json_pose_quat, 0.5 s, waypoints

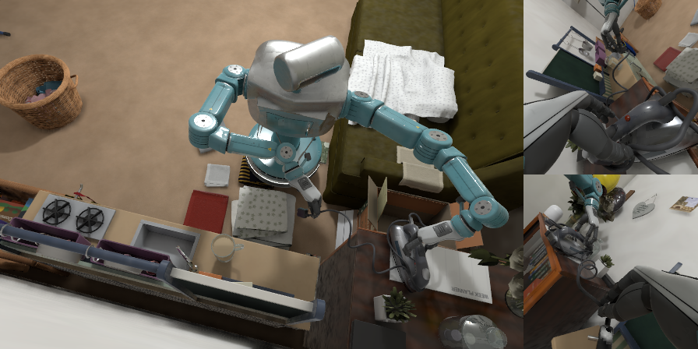R 620 154 828, 40 36 -84, 62 57 54, 1, tips 17 37 126, 23 53 126, 5 52 124. L 677 485 875, 26 9 -96, -34 94 0, 62, tips 20 -10 126, 22 -87 129, 3 -86 126. Camera 1023 14 1798, -46 -6 -89, -23 97 5
{"right": {"position": [0.620, 0.154, 0.828], "rotation": [0.115, 0.386, 0.878, 0.258], "gripper": 0.001, "thumb": [0.017, 0.037, 0.126], "index": [0.023, 0.053, 0.126], "middle": [0.005, 0.052, 0.124]}, "left": {"position": [0.677, 0.485, 0.875], "rotation": [0.135, -0.168, 0.976, 0.025], "gripper": 0.062, "thumb": [0.020, -0.010, 0.126], "index": [0.022, -0.087, 0.129], "middle": [0.003, -0.086, 0.126]}}

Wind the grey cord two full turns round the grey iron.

{"right": {"rotation": [0.115, 0.385, 0.878, 0.258], "gripper": 0.000, "thumb": [0.019, 0.070, 0.111], "index": [0.018, 0.029, 0.115], "middle": [0.005, 0.048, 0.121]}, "left": {"position": [0.678, 0.485, 0.875], "gripper": 0.012, "thumb": [0.022, -0.049, 0.121], "index": [0.022, -0.063, 0.129], "middle": [0.004, -0.064, 0.122]}}
